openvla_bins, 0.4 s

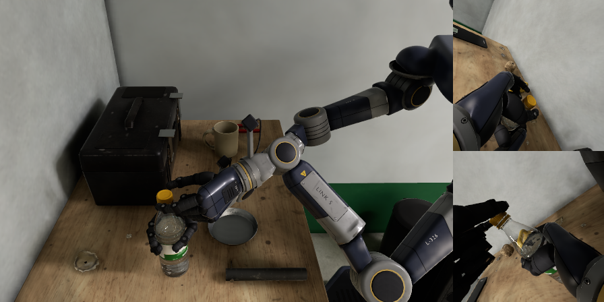R -121 187 698, -19 64 -75, -98 -11 15, 25, tips 14 25 122, 21 69 124, 4 61 123, -12 68 121, -27 82 109. L -112 85 663, -95 11 29, 18 -56 81, 30, tips 16 -17 124, 15 -77 125, 6 -47 68, -10 -39 60, -22 -40 54. Camera 663, 0 -82 -57

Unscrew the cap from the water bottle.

128 128 128 128 128 128 26 128 128 128 128 128 128 128 128 128 128 128 128 128 128 128 130 128 125 116 183 118 74 128 125 128 128 133 128 128 130 132 128 128 130 128 129 130
